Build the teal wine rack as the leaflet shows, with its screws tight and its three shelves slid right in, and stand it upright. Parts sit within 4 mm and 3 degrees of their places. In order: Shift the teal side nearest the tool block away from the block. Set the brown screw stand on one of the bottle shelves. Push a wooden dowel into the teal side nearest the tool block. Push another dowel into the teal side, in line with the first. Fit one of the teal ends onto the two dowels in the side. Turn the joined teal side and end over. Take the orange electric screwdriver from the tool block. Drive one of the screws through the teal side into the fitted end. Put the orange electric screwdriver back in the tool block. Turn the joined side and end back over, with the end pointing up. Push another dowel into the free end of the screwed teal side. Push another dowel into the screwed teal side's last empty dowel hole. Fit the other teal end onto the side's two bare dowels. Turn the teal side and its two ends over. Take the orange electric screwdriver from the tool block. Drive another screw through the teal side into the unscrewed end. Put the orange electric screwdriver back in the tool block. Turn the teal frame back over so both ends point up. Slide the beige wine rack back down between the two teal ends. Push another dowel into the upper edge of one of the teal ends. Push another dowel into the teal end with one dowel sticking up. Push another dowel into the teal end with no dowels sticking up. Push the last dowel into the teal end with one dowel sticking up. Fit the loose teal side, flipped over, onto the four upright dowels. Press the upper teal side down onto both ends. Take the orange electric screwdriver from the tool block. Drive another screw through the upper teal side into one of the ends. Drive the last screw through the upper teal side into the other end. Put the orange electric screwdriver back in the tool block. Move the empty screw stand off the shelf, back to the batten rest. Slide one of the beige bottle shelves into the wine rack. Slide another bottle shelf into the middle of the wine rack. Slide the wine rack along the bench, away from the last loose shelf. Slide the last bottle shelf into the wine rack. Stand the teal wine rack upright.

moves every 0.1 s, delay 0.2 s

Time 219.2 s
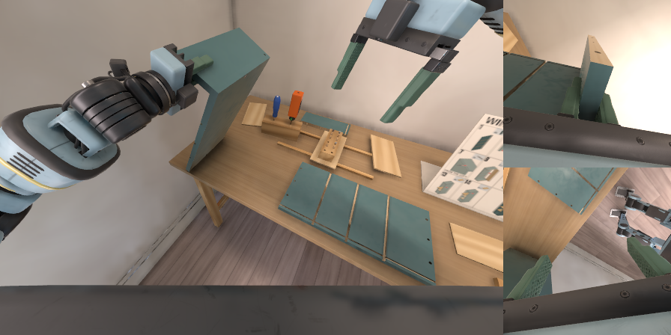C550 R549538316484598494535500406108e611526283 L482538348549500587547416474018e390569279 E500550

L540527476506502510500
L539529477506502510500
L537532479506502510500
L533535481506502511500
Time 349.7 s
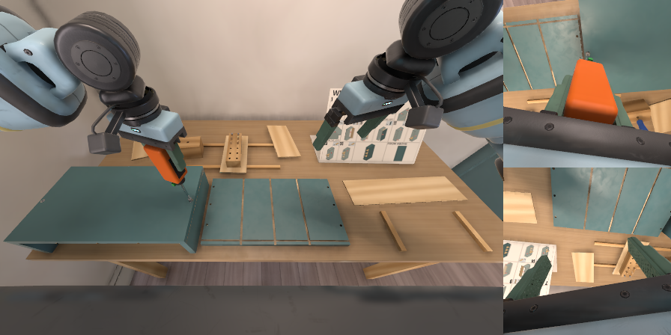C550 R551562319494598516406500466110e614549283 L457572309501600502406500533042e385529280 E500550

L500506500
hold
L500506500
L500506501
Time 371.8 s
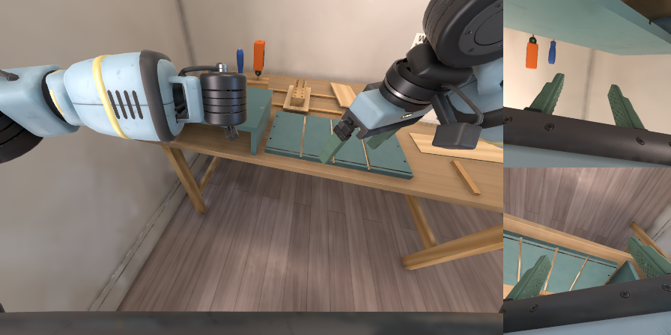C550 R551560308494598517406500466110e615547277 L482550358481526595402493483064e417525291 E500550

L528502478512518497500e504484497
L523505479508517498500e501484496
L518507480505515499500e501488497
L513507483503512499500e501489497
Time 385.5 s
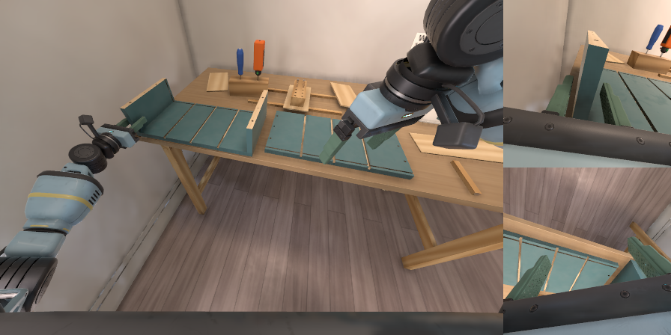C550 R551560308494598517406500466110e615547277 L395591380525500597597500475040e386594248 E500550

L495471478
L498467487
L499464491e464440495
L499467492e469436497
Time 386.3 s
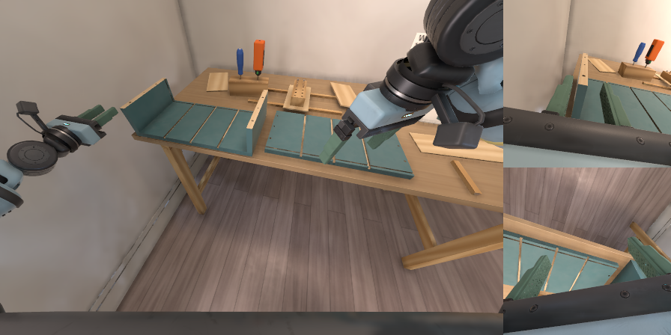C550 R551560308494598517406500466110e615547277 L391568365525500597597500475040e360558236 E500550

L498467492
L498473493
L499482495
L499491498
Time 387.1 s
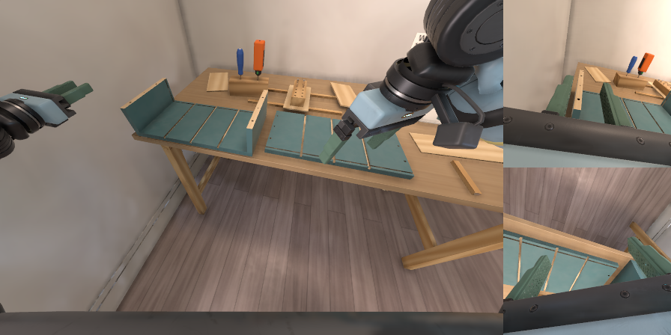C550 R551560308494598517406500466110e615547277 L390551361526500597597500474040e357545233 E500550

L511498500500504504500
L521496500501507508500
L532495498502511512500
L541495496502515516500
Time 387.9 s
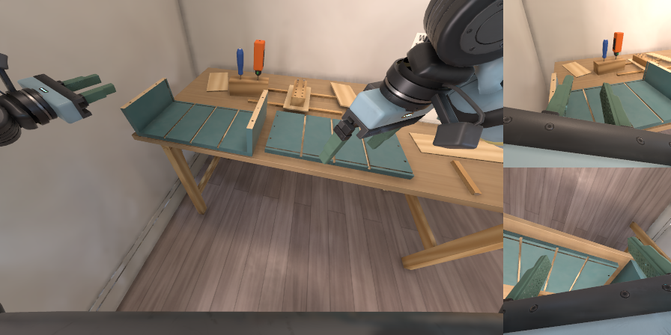C550 R551560308494598517406500466110e615547277 L415548357553509585578535448040e359543238 E500550

L559498472511529534500e506488516
L555500467513531536500e506483515
L548502463515533537500e507480516
L539506460516534538500e509481515
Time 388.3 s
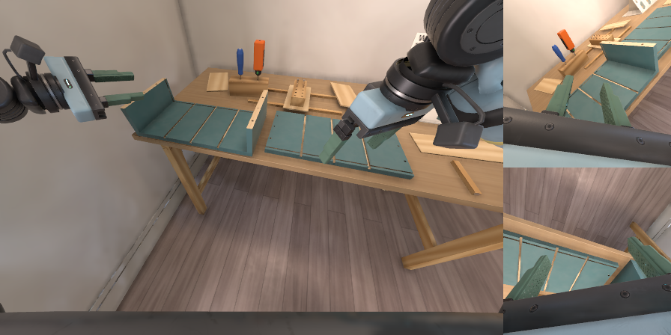C550 R551560308494598517406500466110e615547277 L440546346575529560525572435040e362538245 E500550

L529508460517534538500e509479513
L519509461516534538500e509475511
L508509463515534537500e510474510
L499507466514533536500e509475507
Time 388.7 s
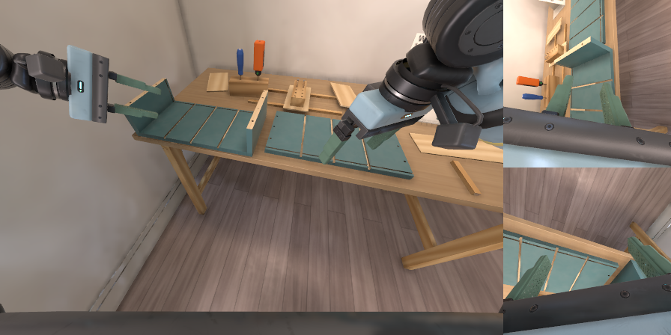C550 R551560308494598517406500466110e615547277 L453549328573560533452579461040e365528251 E500550

L491505471512531535500e510476507
L485502475509528533500e510475505
L481500479507525530500e509476502
L480497482506522527500e509477500
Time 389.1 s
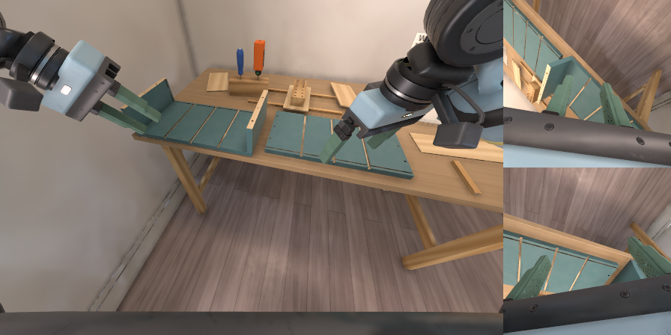C550 R551560308494598517406500466110e615547277 L449552316546587518411545506040e369518253 E500550

L480495486504519524500e508481500
L482494489502515520500e507485500
L485495492501511515500e505488499
L490496494501507511500e504491499
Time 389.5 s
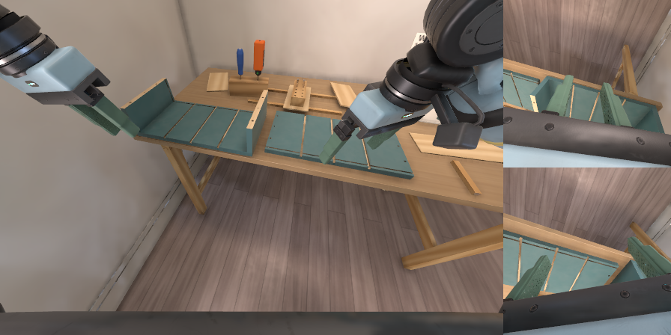C550 R551560308494598517406500466110e615547277 L441550309517597516407511536040e372510253 E500550

L494497497501504507500e503494500
L497499499500502503500
hold
hold
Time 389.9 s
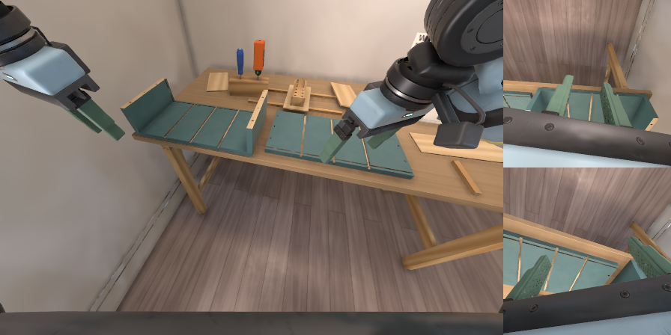C550 R551560308494598517406500466110e615547277 L438548308507598516410500543040e373507252 E500550

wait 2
B502497498
B504494496
B507490494
B509487492
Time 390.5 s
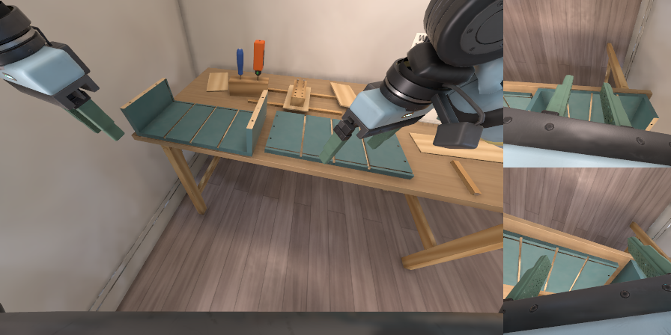C550 R551560308494598517406500466110e616547277 L438549308508598516410500543040e374507253 E500550

B511484490
B512481489
B514478487
B516475485
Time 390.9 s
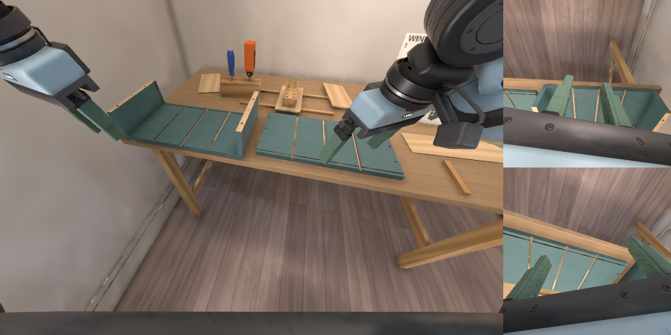C550 R551560308494598517406500466110e617547277 L438549308508598516410500543040e375507254 E500550

B518472483
B520470482
B521468480
B522466479
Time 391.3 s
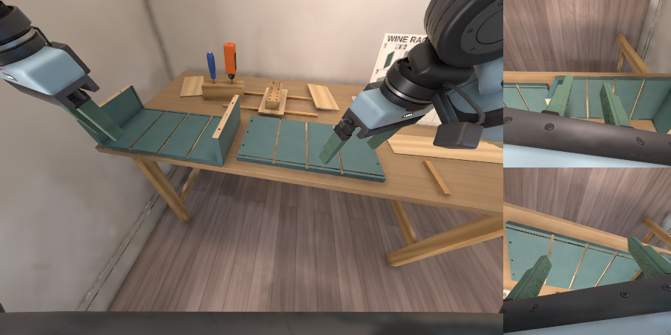C550 R551560308494598517406500466110e618547277 L438549308508598516410500543040e375507255 E500550

B523464478
B524462478
B525461477
B525461476
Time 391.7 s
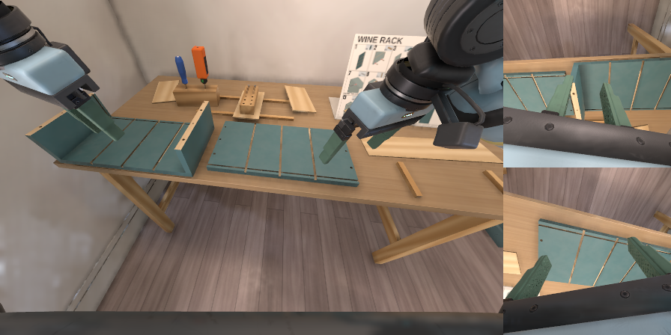C550 R551560308494598517406500466110e618547277 L438549308508598516410500543040e376507255 E500550

B525460476
B526460476
B526460476
B526460476
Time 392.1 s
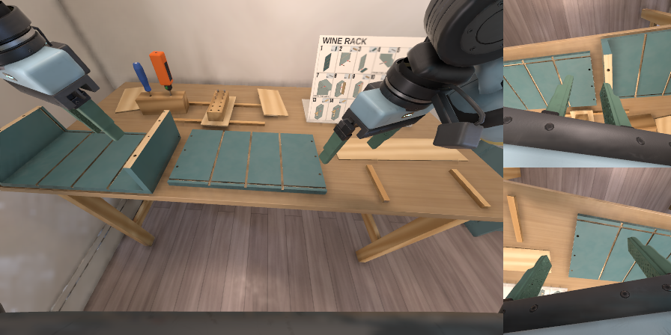C550 R551560308494598517406500466110e618547277 L438549308507598516410500543040e376507255 E500550

B525460476
B524462476
B523463477
B523464479
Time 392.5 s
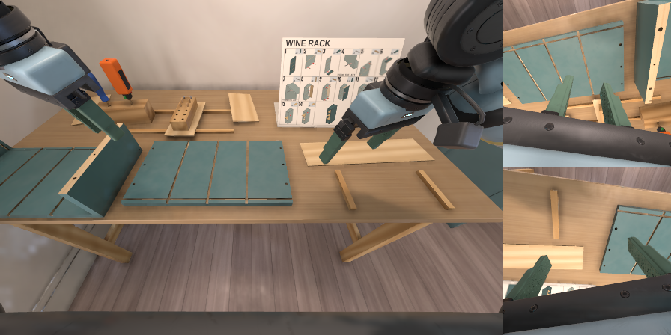C550 R551560308494598517406500466110e618547277 L438549308507598516410500543040e376507255 E500550

B522466480
B521468481
B519471482
B518473483
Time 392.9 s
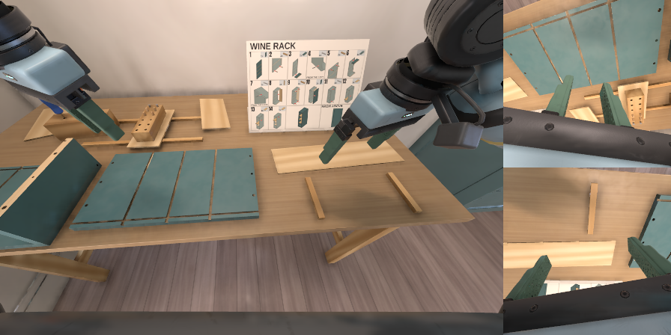C550 R551560308494598517406500466110e617547277 L438549308507598516410500543040e375507254 E500550

B516476485
B514478487
B512481489
B510485491
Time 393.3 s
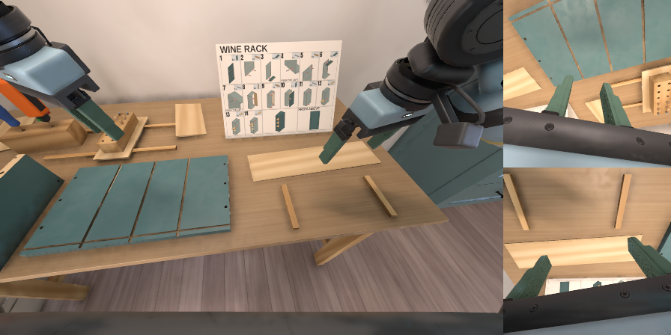C550 R551560308494598517406500466110e617547277 L438549308507598516410500543040e374507253 E500550

B508488492
B506491494
B504494497
hold
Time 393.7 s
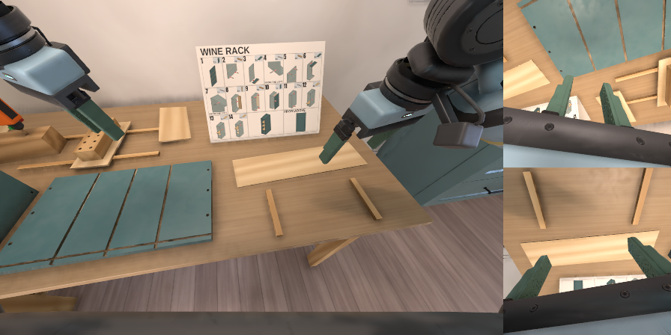C550 R551560308494598517406500466110e616547277 L438549308507598516410500543040e374507253 E500550

hold
hold
R500500500500500500483 L500500500500500500482
hold
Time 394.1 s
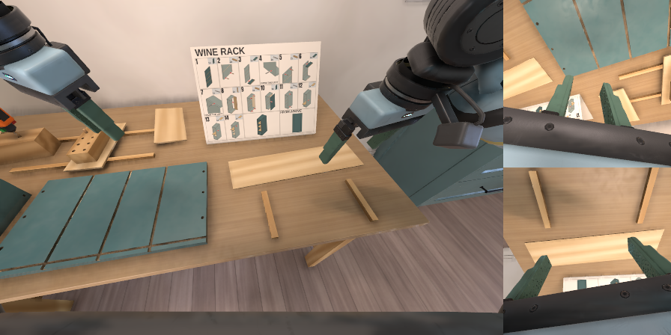C550 R551560308494598517406500466110e615547277 L438549308507598516410500543040e373507252 E500550

hold
hold
R500500500500500500480 L502502501500501500493
L506504503500504501500
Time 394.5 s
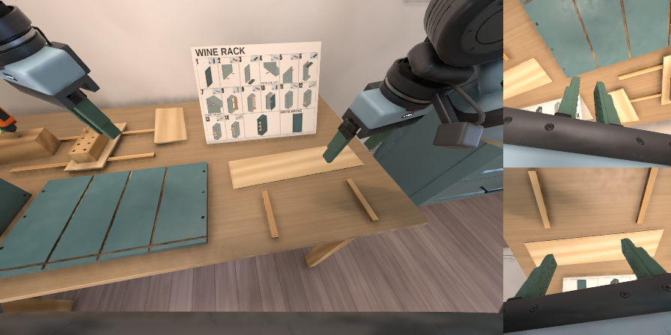C550 R551560308494598517406500466093e615547277 L438549308507598516410500543022e373507252 E500550

R500500500500500500474 L514510506499509502500e508507517
L523517510498514503500e514514529
R500500500500500500474 L530523514498518504500e521518537
L535526517498522505500e527517539
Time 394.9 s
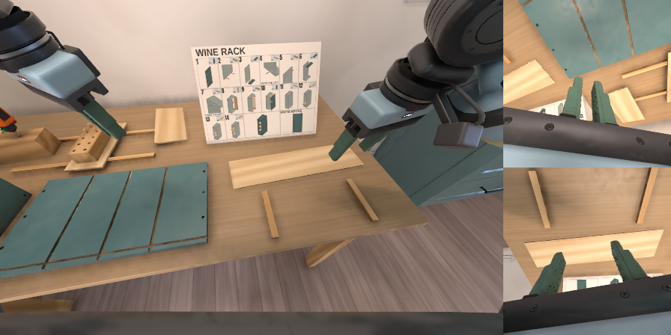C550 R551560308494598517406500466053e615547277 L442552309507599514414499551015e377510260 E500550

R501501501500499500480 L538528518497524504500e532513537
R502501502e503496498 L539529518497524504500e535509534
R504502505500496499496e506492496 L539529518497524504500e538509531
R509503508500492498500e509490493 L539528518497524503500e540511529
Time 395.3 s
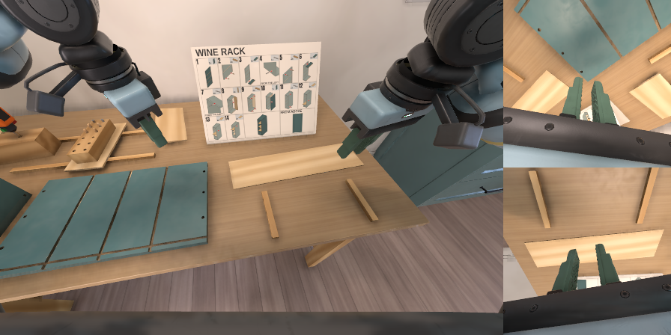C550 R551560308494598517406500465018e616547276 L457563317504600508435497576015e390516275 E500550

R515506514499487498500e512490491 L537527517497523503500e539511526
R520509521499482497500e513487489 L534524515497521502500
R524511525499478496500e511487490 L525519511498516502500
R526511526499475496500e509486491 L514511507499509501500
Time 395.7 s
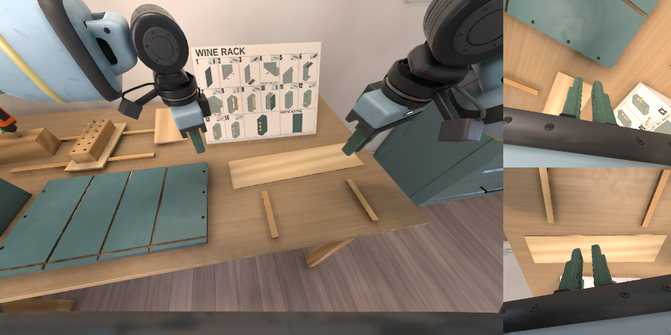C550 R556562313495599515413502451015e620542273 L474575324501600502465499594015e407521287 E500550

R527511527498474496500e507490493 L506505503500504500500
R528512528498475496500e503496497 L502502501
R528512528499475496500e500502500
R527512527499474497500
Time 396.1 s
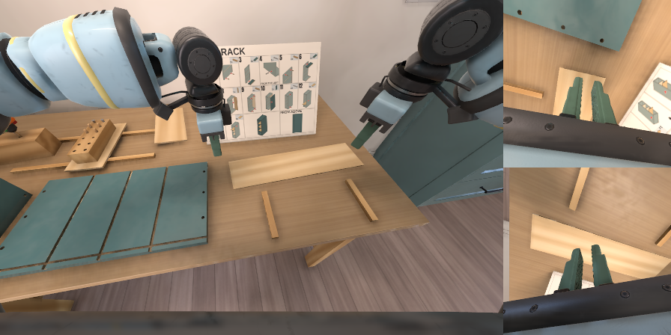C550 R567567324496599510436505423015e623538270 L479580326500600500478500597015e412522289 E500550

R527512527498474497500
R527512528498475497500
R527512528499475497500
R527512528499474497500
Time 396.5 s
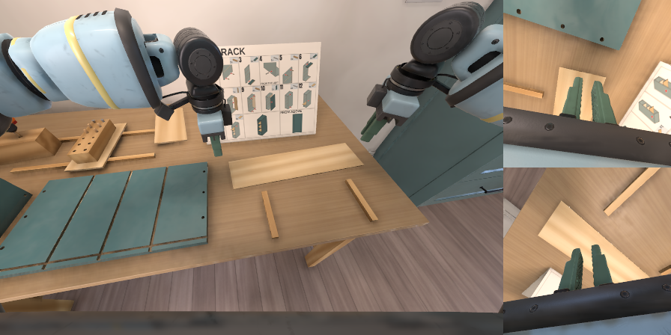C550 R579572336497600505469504405015e621540272 L479580326500600500477500597015e412522289 E500550

R526513527498475498500 L500501500
R524514525498476498500 L500504500
R519521520499481498500 L500512500
R512530514499487499500 L500524500
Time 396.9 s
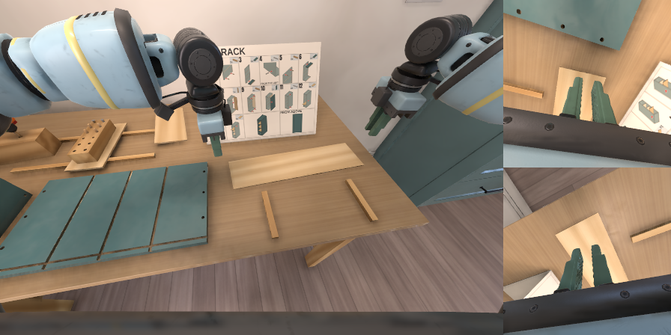C550 R590578348499600501505501400015e615540277 L479580327500600500477500597015e412523289 E500550

R506532508500493499500 L500528500
R502525503 L500524500
R501515500 L500515500
Re502499499
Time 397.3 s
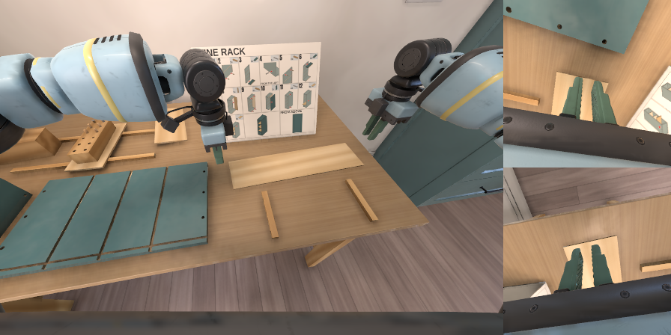C550 R595589353500600500522500403015e613545278 L479589326500600500477500597015e412528290 E500550

hold
hold
L500500500
hold
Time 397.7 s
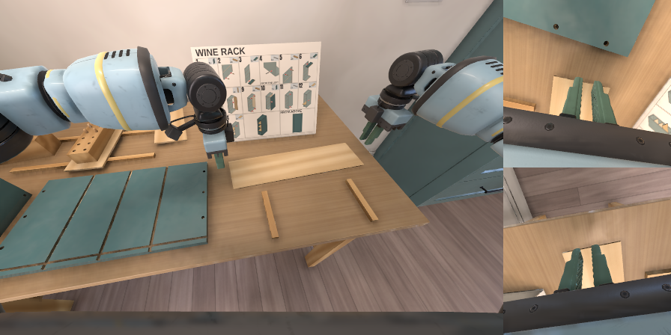C550 R595592353501600500522500402015e614545278 L479592326500600500477500597015e412529290 E500550

hold
R501500500
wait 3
R500502500500500501515 L501503500500501500515
R500506499499500501534 L502507500500501499534
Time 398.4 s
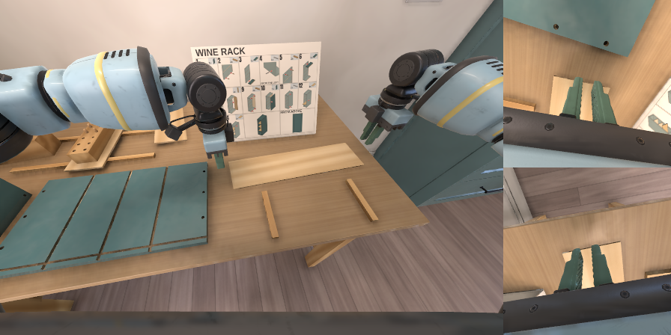C550 R596591353500600500522500402015e614545278 L479592326500600500477500597015e412529290 E500550

R499512498499500502500 L504513500500500498500
R498517498499500503512 L505516500501500497516
R499519498 L505519499e499506500
R500519499500501502500 L503520499501500498500
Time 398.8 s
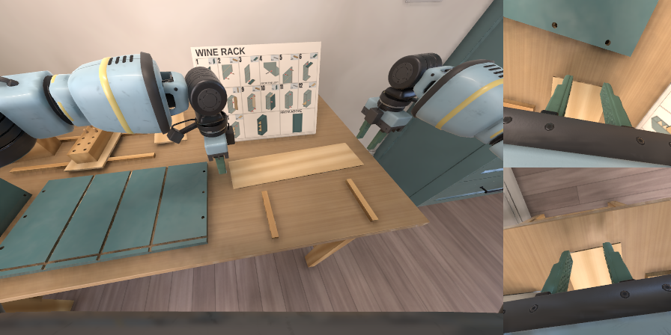C550 R596594352499600499522500402049e614546278 L480595326501600500478500598048e412531290 E500550

R500519499 L502518500
R500517499 L501517500
R499513500 L501513500
R500509500 L500509500
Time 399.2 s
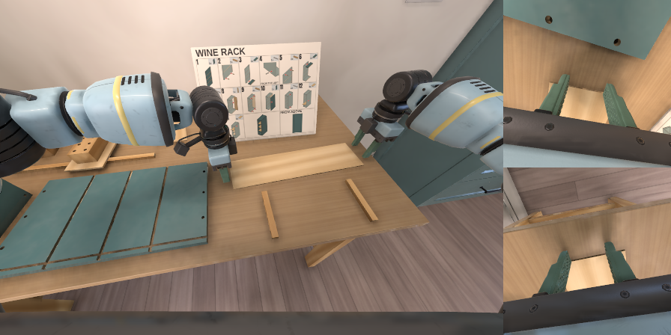C550 R595603352496600499521500402050e614551277 L482604326504600501478500598050e412536291 E500550

R500509500 L500506501
R500510500 L500507501
hold
hold
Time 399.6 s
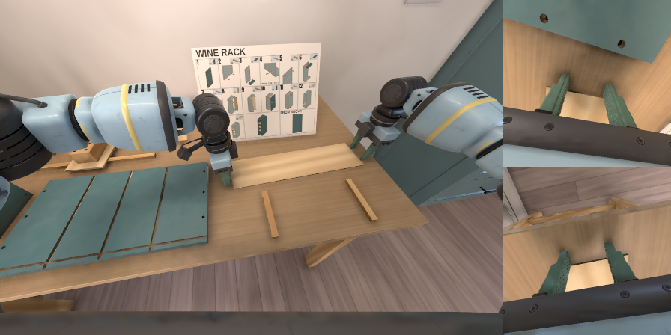C550 R595605352496600499521500402050e614551278 L482606327505600501478500598050e412537291 E500550

R498505499 L501504501
R496500499 L504501501
R492499498 L507501502
R489499498 L510501503
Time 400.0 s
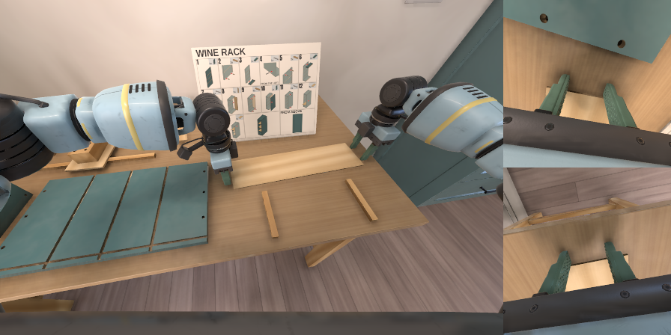C550 R595605352496600499521500402050e614551277 L482606326504600500478500598050e413537291 E500550

R489499498 L511501503
R486499498 L514501503501500498500
hold
R484500499
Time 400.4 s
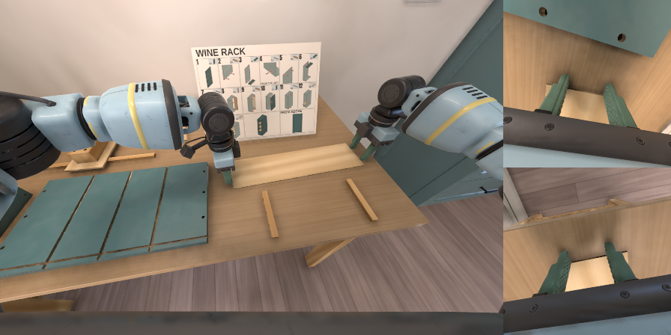C550 R594604351499600500520500402050e615551277 L483606327501600500479501598050e415537292 E500550

hold
hold
R484497500 L513498502
R485492500499498505500 L513493502502500495500
R485483500 L513483502
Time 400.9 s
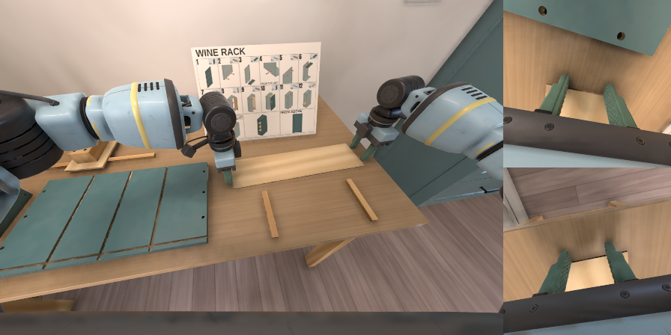C550 R594604351500600500520500402050e615551277 L483606327501600500479501598050e416537292 E500550

R485473499499498504500 L513471501
R485465498 L512463501
R485463499 L512460501
R485463499 L512460501
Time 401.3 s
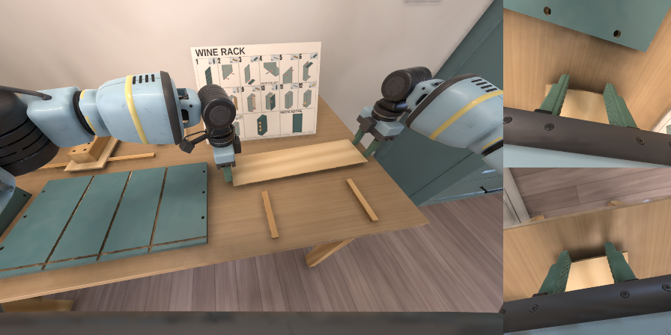C550 R595596351500600500521500402050e615547277 L483599327501600500479500598050e415533291 E500550

R485464499 L512461501501501494500
R485469499 L512467501
R485478500499498504500 L512476501
R486487500 L512486501
